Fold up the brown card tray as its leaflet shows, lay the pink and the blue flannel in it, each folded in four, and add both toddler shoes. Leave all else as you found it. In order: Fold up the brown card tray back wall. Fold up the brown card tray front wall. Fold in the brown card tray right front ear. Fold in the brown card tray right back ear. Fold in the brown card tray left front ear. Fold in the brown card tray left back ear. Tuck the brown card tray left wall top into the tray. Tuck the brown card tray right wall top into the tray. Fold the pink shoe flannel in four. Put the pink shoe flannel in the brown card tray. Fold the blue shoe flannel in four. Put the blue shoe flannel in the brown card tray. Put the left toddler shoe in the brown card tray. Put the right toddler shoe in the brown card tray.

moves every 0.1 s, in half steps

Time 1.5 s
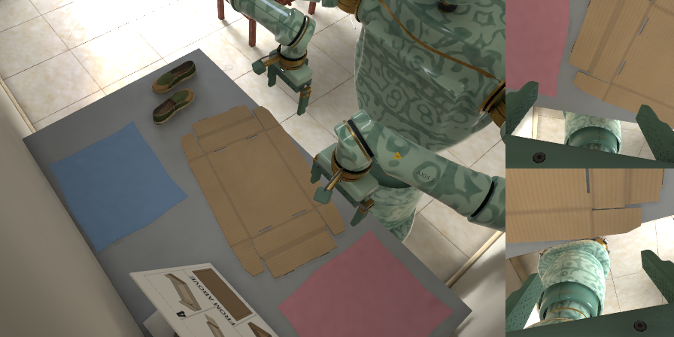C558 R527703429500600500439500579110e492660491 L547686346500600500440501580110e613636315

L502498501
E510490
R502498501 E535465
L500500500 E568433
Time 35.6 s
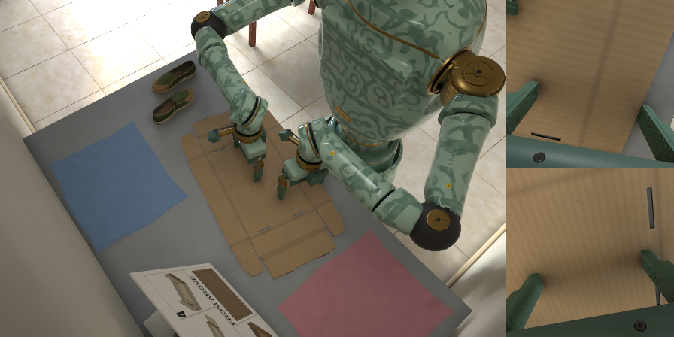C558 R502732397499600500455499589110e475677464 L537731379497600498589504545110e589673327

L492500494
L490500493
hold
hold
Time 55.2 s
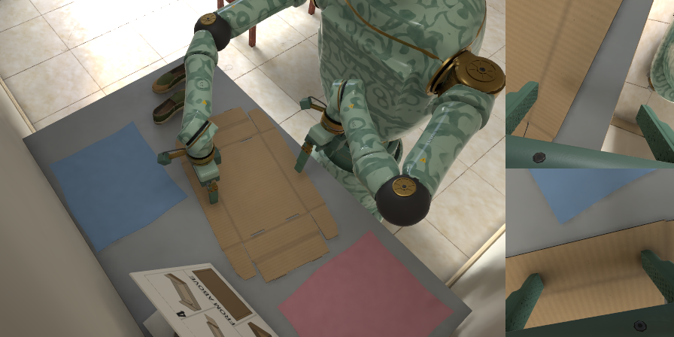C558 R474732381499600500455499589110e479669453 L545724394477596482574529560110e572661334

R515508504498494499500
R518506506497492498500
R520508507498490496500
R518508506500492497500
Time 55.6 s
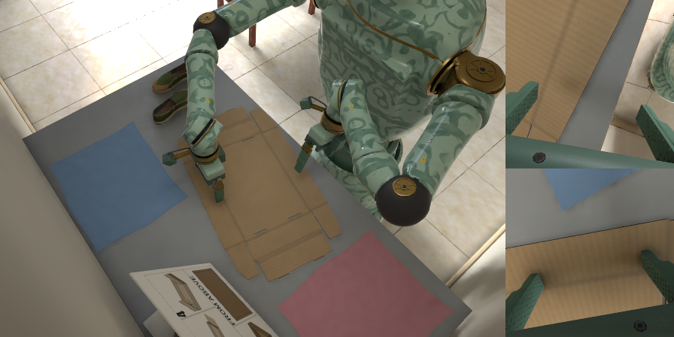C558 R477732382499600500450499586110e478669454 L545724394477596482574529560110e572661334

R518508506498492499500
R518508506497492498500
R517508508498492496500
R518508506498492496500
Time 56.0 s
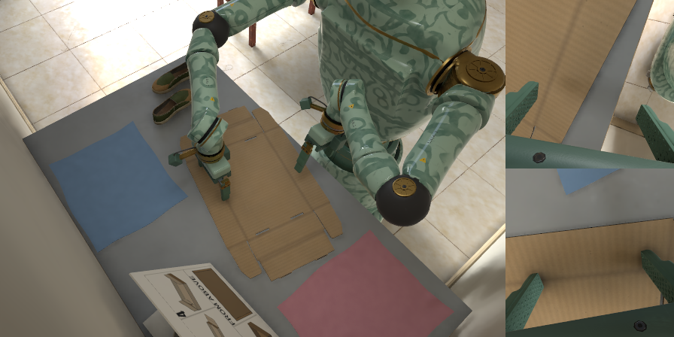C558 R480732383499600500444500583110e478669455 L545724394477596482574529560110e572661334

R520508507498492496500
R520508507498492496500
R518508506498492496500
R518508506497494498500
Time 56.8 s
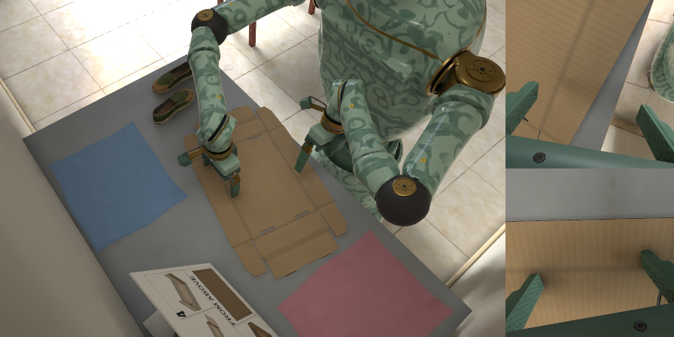C558 R485732384499600500437500578110e477669456 L545724394477596482574529560110e572661334

R504500501500500497500
R504494501501500498500
R498492499501504498500
R494494498501508498500
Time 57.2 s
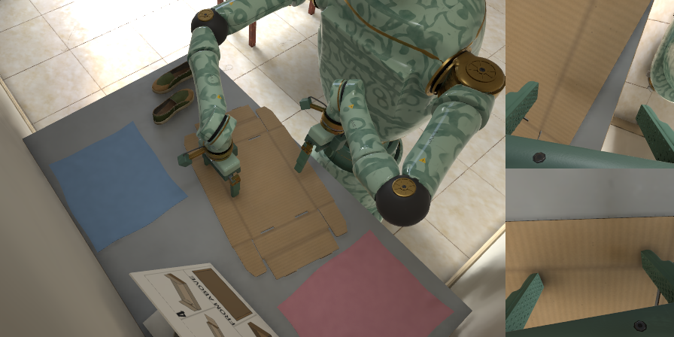C558 R485731384499600501438499578110e477668455 L545724394477596482574529560110e572661334

R491498495500514500500
R489500494500518500500
R489500494502520501500
R489500494503520500500
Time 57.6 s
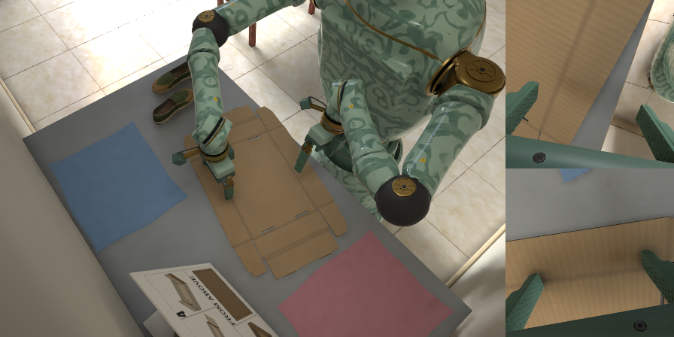C558 R482731383499600502449498586110e478668454 L545724394477596482574529560110e572661334

R491500495503516500500
R492500497500510500500
hold
R500498500500502500500
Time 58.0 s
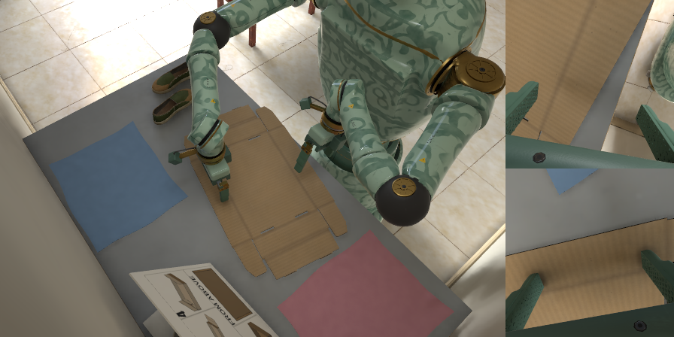C558 R481732382500600503455498589110e479668453 L545724394477596482574529560110e572661334

R502498501
hold
hold
R500506500
R500512500
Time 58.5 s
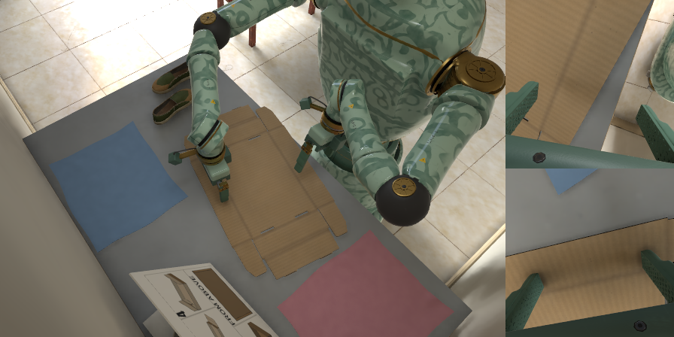C558 R481732382500600503455498589109e479669453 L545724394477596482574529560110e572661334

R502516501
R500518503
R500516503
R500514503
hold
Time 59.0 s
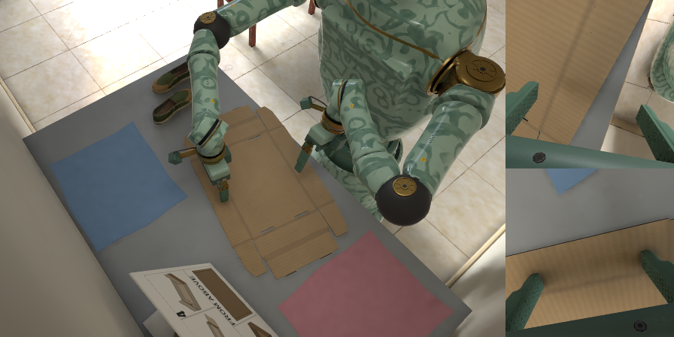C558 R481732382500600501455499589109e479669453 L545724394477596482574529560110e572661334

R500512503
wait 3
R503512502504498501500
R505512504504494501500
R506512505504492501500
R511512506504490501500
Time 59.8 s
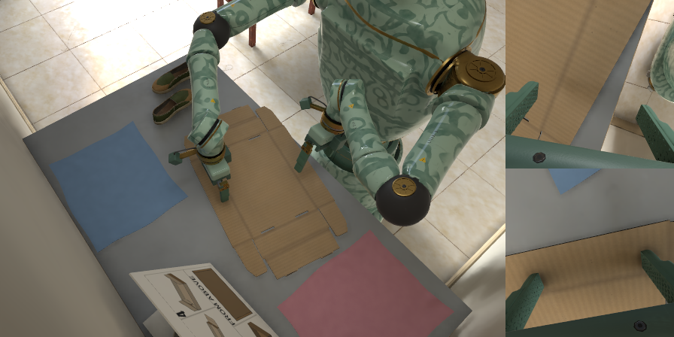C558 R481732382500600501453499588110e479669453 L545724394477596482574529560110e572661334

R512514507504490501500
R511514509504488501500
R511512509506488499500
R510512507506490499500
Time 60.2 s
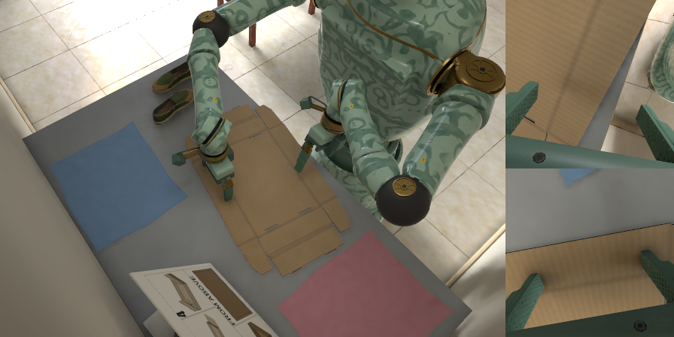C558 R482732383499600501447499585110e478669454 L545724394477596482574529560110e572661334

R511514509504490501500
R511514509504490501500
R511514509506490499500
R510514507506488499500
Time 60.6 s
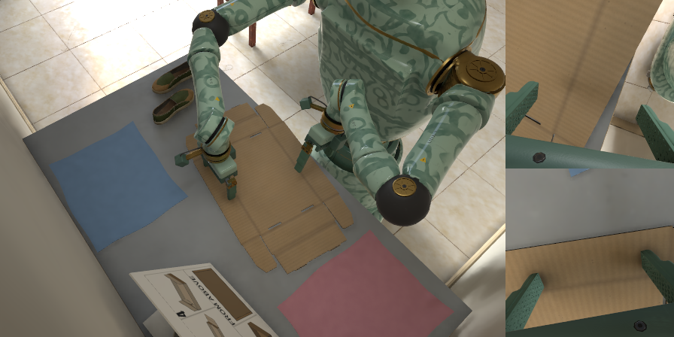C558 R484732383499600501442499582110e478668454 L545724394477596482574529560110e572661334

R511512509504488501500
R510514510504490501500
R508514509506492499500
hold
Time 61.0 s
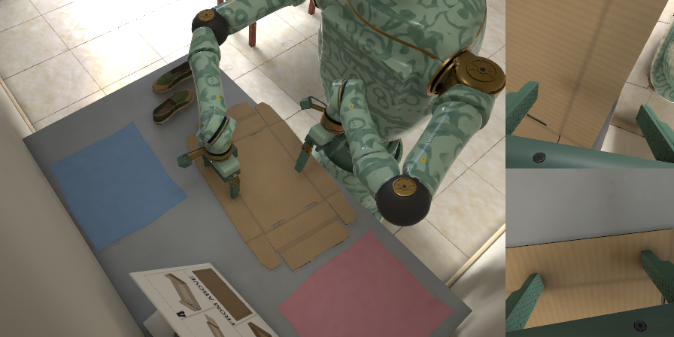C558 R485732384499600501438499578110e478668455 L545724394477596482574529560110e572661334

R505514506504496501500
hold
hold
hold
R505512506
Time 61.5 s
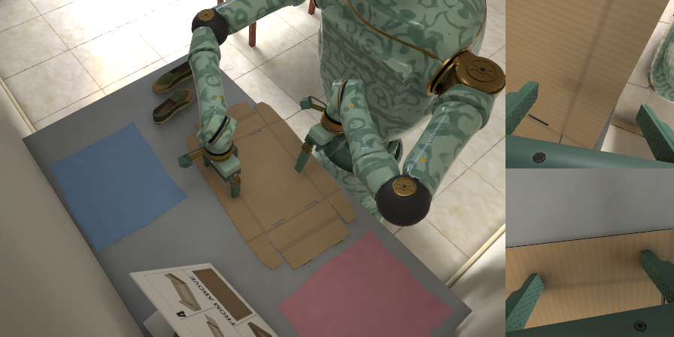C558 R485732384499600501437499578110e478668455 L545724394477596482574529560110e572661334

R507512508
R508512509
R511514511
R516512512
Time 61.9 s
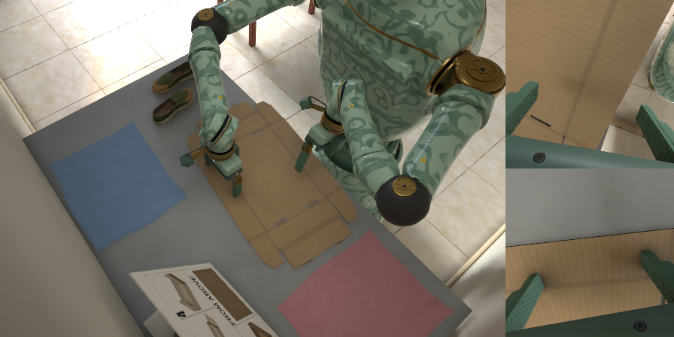C558 R486732385499600500437499578110e477668455 L545724394477596482574529560110e572661334

R516512512
R513512513
R511512511
hold
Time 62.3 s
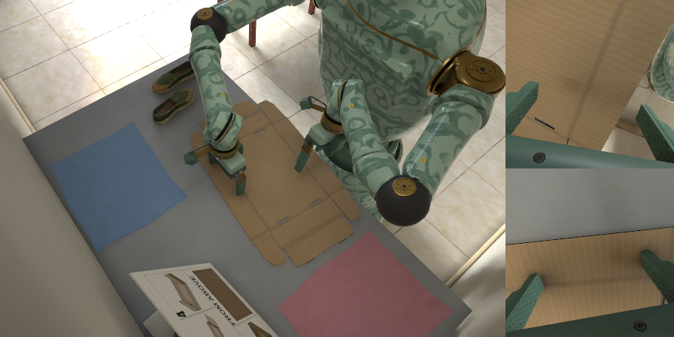C558 R488732386499600501437499577110e477668456 L545724394477596482574529560110e572661334

R505512506
hold
hold
R505514506
R504516505
R504518505
R504520505
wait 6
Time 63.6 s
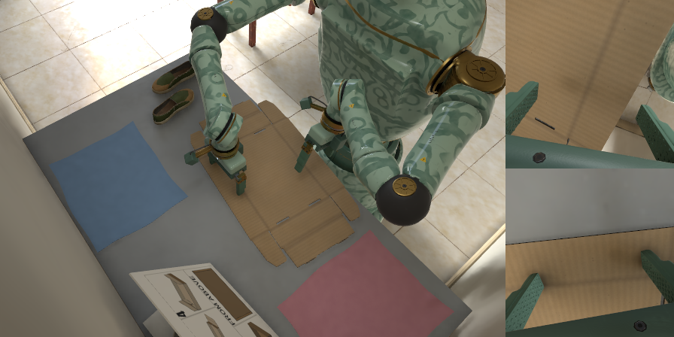C558 R488732386499600501437499577110e477668456 L545724395477596482574529560110e572661334

L502502494500504500500
L504504488500510500500
L505508484500514500500
L503512482500516500500
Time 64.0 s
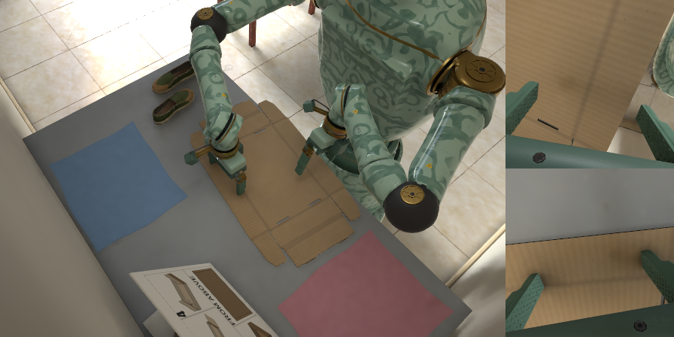C558 R488732386499600501437499577110e477668456 L546725392476596483579529554110e576663331

L501520486500512500500
L499524492
L498522496
L497516498
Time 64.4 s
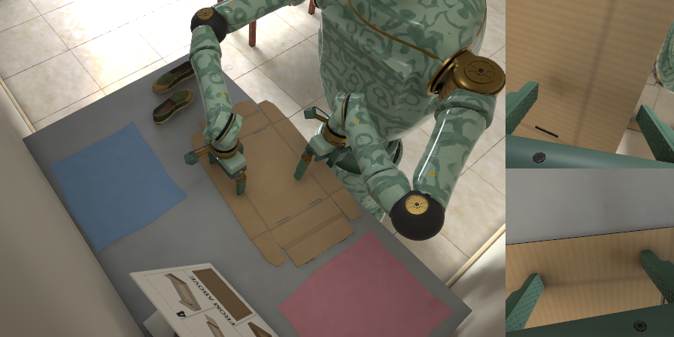C558 R488732386499600501437499577110e477668456 L546730391475596484581529551110e580668330

hold
hold
L500500500
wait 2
L497500498
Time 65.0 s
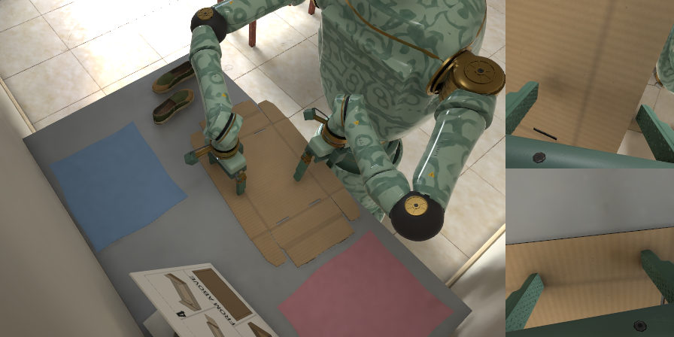C558 R488732386499600501437499577110e477668456 L546730391475596484581529551110e580669330

hold
L495500496
hold
L497500498
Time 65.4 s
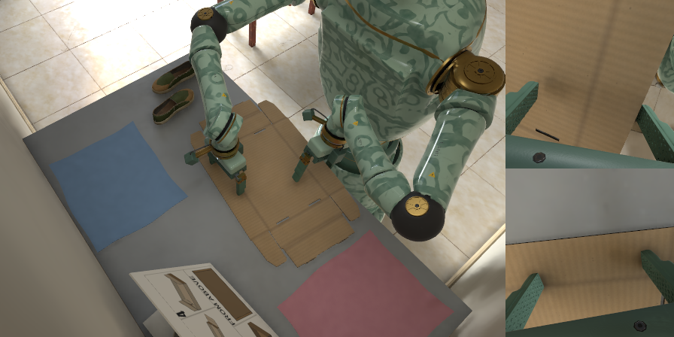C558 R488732386499600501437499577110e477668456 L545730390475596484581529551110e581669329

L497500498
L495500496
hold
L497500498
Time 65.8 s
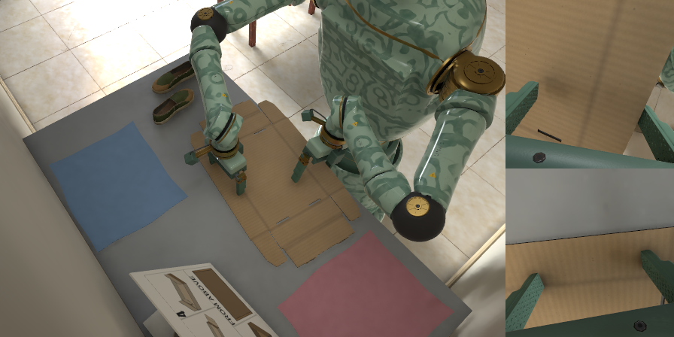C558 R488732386499600501437499577110e477668456 L544730390475596484581529551110e581669329

L497500498
L497500498
L497500498
L495500496
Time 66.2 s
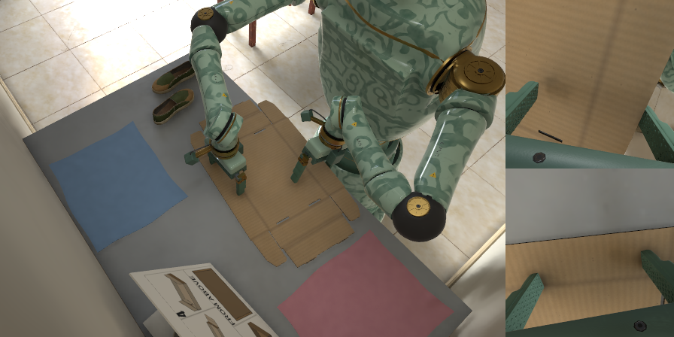C558 R488732386499600500437499577110e477668456 L544730389476596485581529551110e581669329

L500500500
hold
hold
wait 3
L498496499
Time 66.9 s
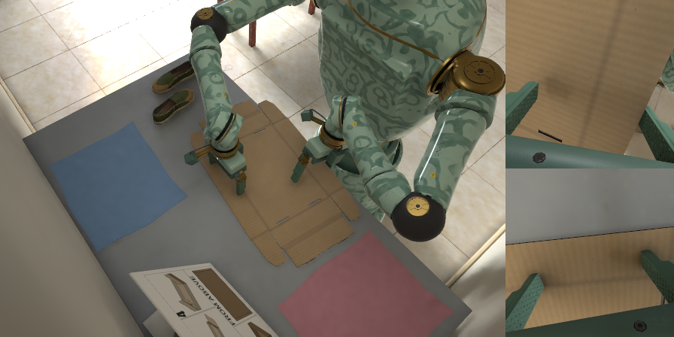C558 R488732386499600501437499577110e477668456 L544730390475596484581529551110e581669329

L497488498
L497480498
L495478496
L497478498
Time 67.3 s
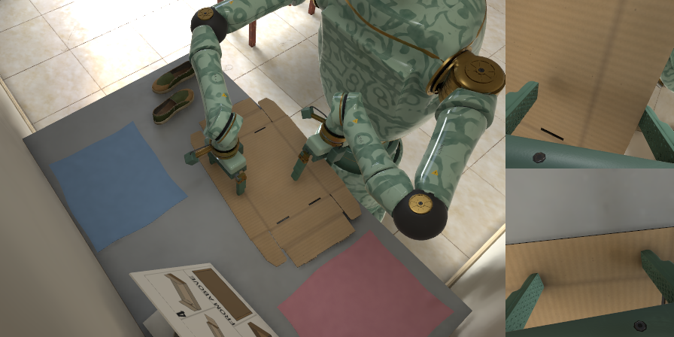C558 R488732386499600500437499577110e477668456 L544727389476596485581529551110e580665329

L495478496
L495478496
L495478496
L497478498
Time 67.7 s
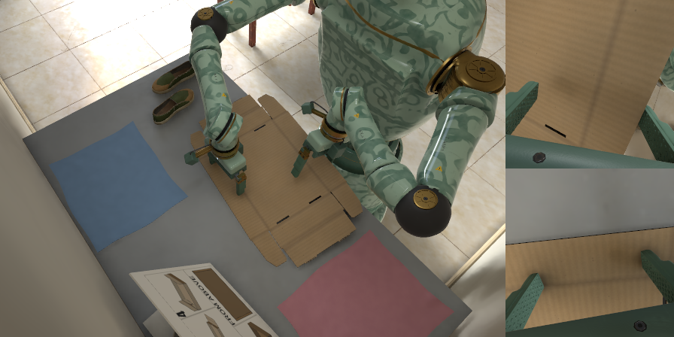C558 R488732386499600500437499577110e477668456 L544722389476596484581529551110e580661329

L497478498
L494480498
L494478498
L494478498
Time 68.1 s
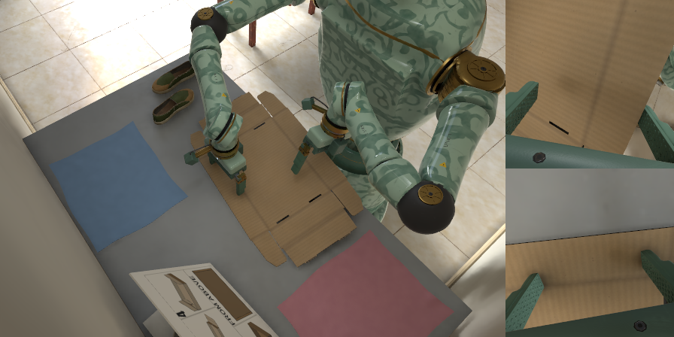C558 R488732386499600500437499578110e477668456 L543718389476596484581529551110e580657329

L495478496
L495480496
L495480496
L494478498
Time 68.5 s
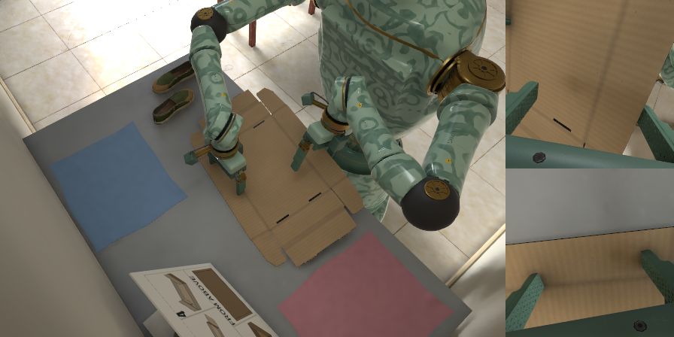C558 R488732386499600500437499578110e477668456 L542714388476596484581529551110e580653328

L494478498
L497482498
L497492498
L498498499
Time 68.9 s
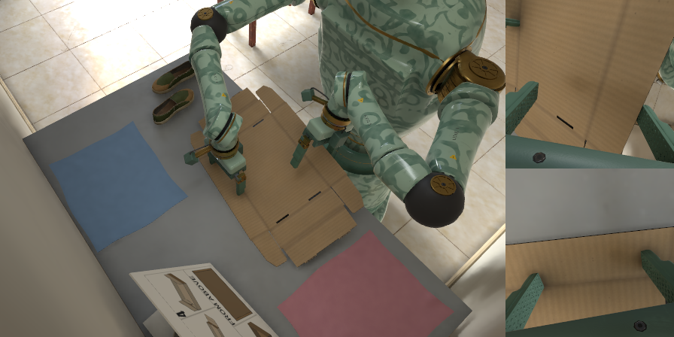C558 R488732386500600500437499578110e477668456 L542710388476596484581529551110e580650328

hold
hold
L497496498
L494486495
L492478494
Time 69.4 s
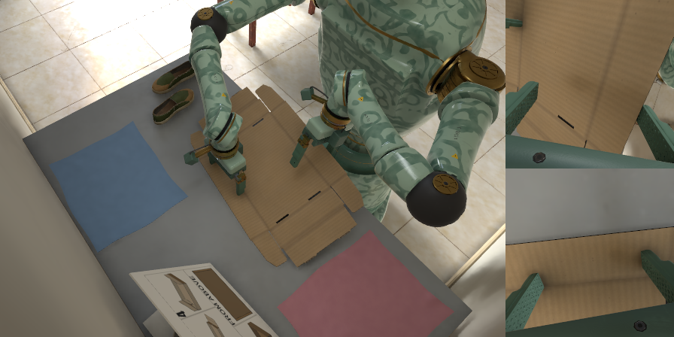C558 R488732386500600500437499578110e477668456 L541708388476596484581529551110e581649328

L494476495
L494476495
L492476497
L492476497
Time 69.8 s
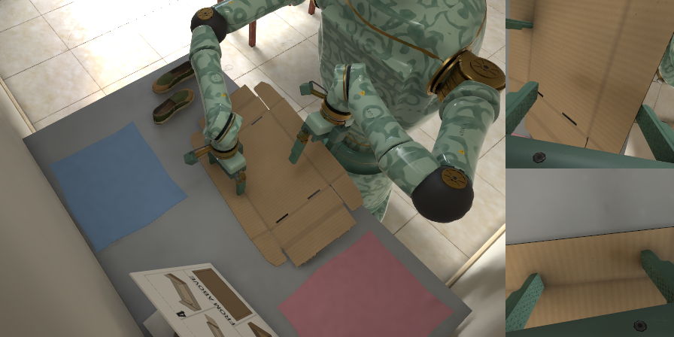C558 R488732386500600500437499578110e477668456 L540704387476596484581529551110e582645328

L492476497
L492478494
L492478494
L494478495
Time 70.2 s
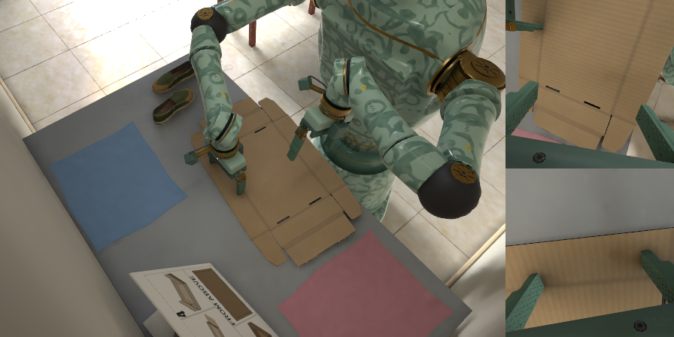C558 R488732386499600501437499578110e477668456 L538699386475596484581529551110e583641328

L492480494
L488480493
L485480491
L483480489
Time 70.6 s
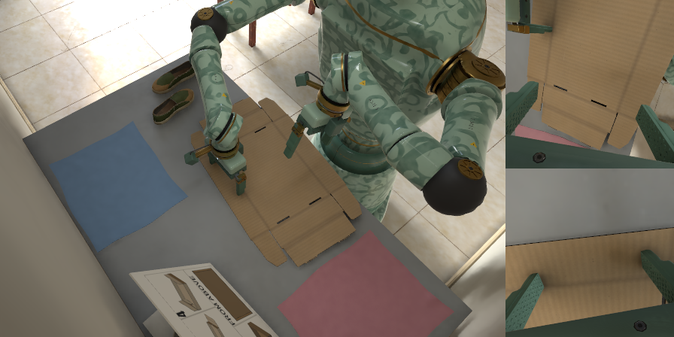C558 R488732386499600500437499578110e477668456 L536694384476596484581529551110e584639329

L486480489
L484480488
L484480488
L485486491
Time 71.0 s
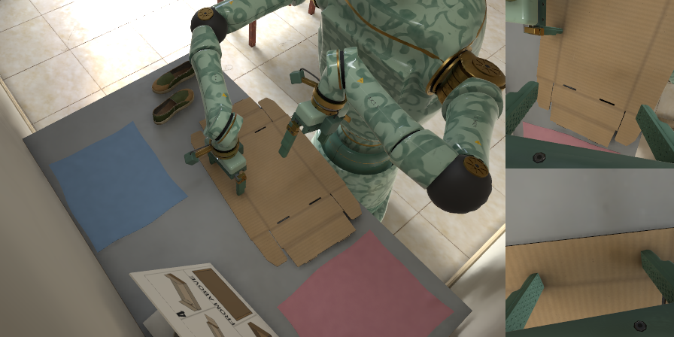C558 R488732386499600501437499578110e477668456 L533690382476596484581529551110e585637329

hold
L498498499
hold
hold
L509514505500500500490
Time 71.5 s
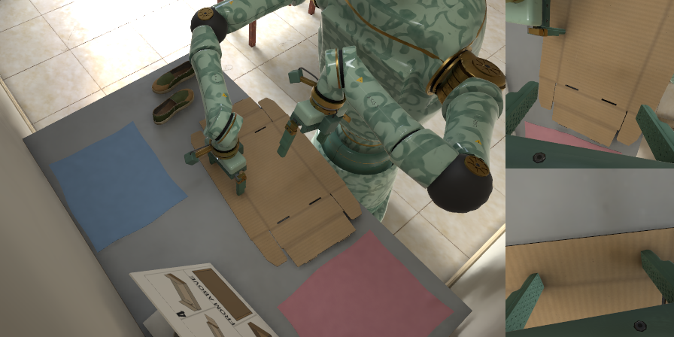C558 R488732386499600500437499578110e477668456 L532689382476596484581529551110e585636329

L519530512500500503500
L528546519499500504500
L537558524498500503500
L541564526498500503500
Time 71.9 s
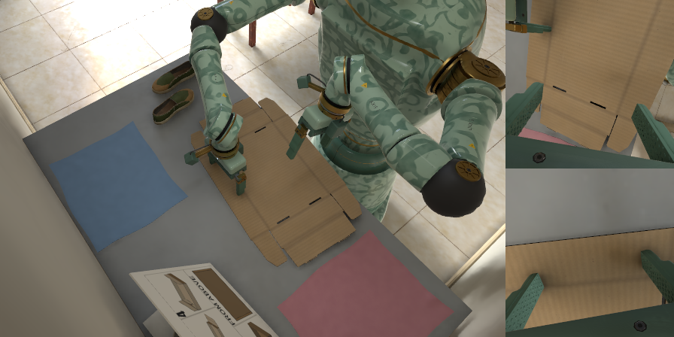C558 R488732386499600501437499578110e477668456 L538699385473595483580532551100e583640328

L530548520
L513522510
hold
hold
hold
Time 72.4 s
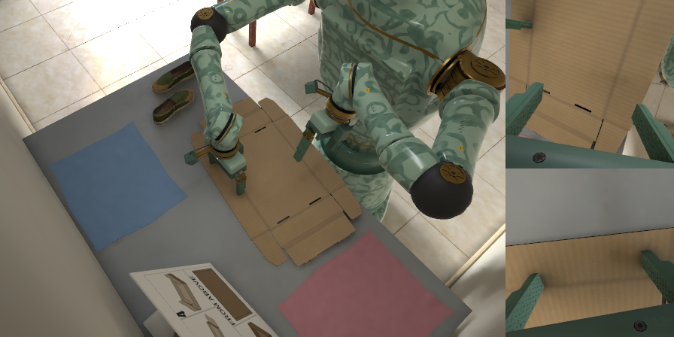C558 R488732386499600500437499578110e477668456 L542705388472595483580533551100e581643329

hold
L498500499
hold
L498500499
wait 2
L501512506502500497500
L501524511503500492500
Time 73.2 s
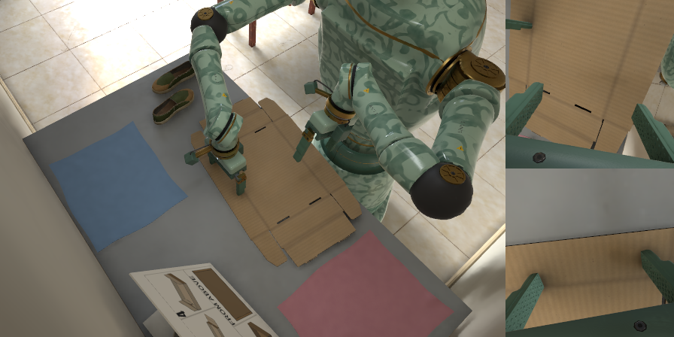C558 R488732386499600500437499578110e477668456 L542706388473595483580532551100e580644329

L504538518505500491500e480536507
L506548522503500492500
L509552525504500495500
L507554523
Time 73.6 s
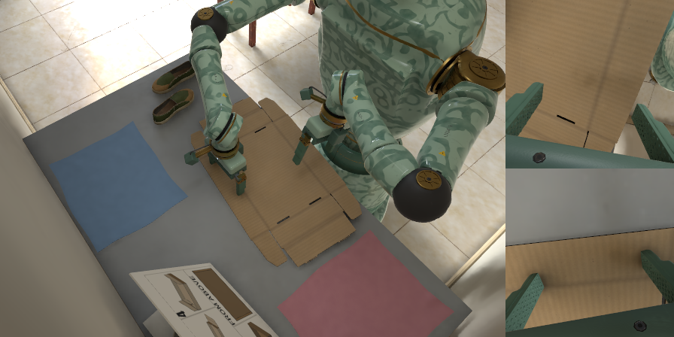C558 R488732386499600501437499578110e477668456 L543715393478597486581526552100e575652331

L505556514
L499554504
L496544499
L497532498
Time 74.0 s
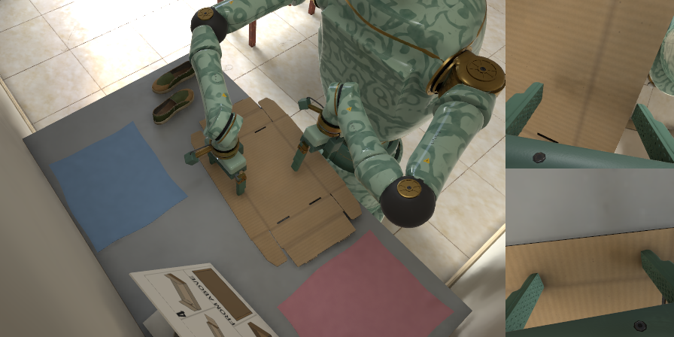C558 R488732386499600501437499578110e477668456 L543726395479597486581526552100e574661333

L497518498
hold
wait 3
L497500498
L495500496
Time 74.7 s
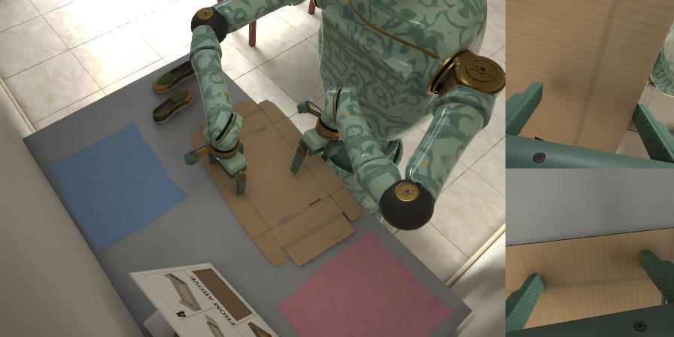C558 R488732386499600500437499578110e477668456 L543728395479597487582525552101e574663333

L494498495
L498500499500500500500
hold
L498500499499500502500
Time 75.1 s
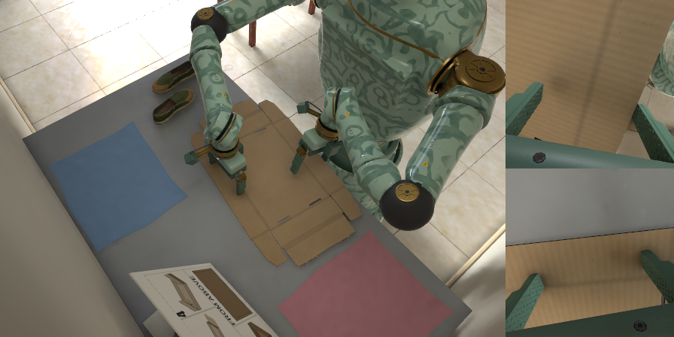C558 R488732386499600500437499578110e477668456 L543728395479597487582525552100e574663333

hold
hold
hold
L498496499
L497488498499500502500
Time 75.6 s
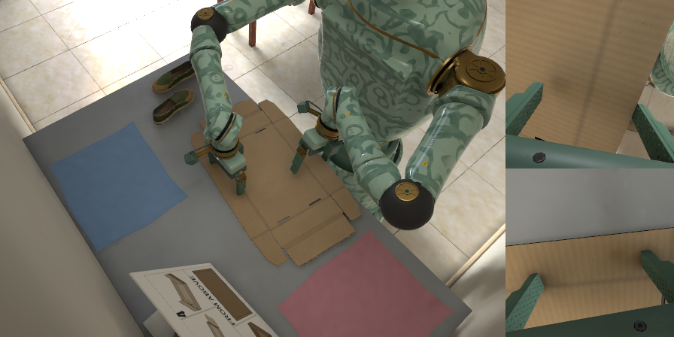C558 R488732386499600500437499578110e477668456 L543728395479597486582525552100e574663333

L497478498
L495472496
L495472496
L494472495
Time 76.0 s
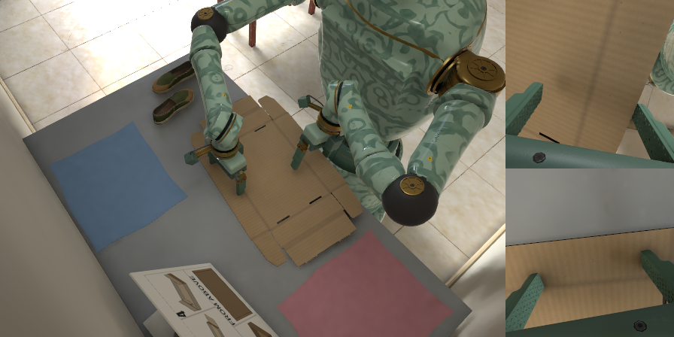C558 R488732386499600500437499578110e477668456 L543722394479597486582525552101e574658332

L492472494
L492472494
L489474494
L489474494
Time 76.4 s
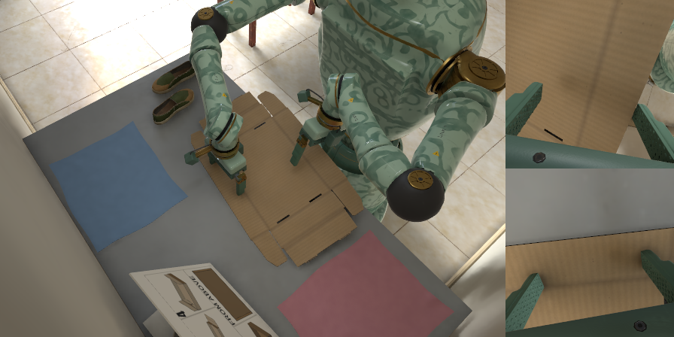C558 R488732386499600500437499578110e477668456 L542717394479597486582525552101e574653332

L488474493
L486474492
L486474492
R504522505 L485474491
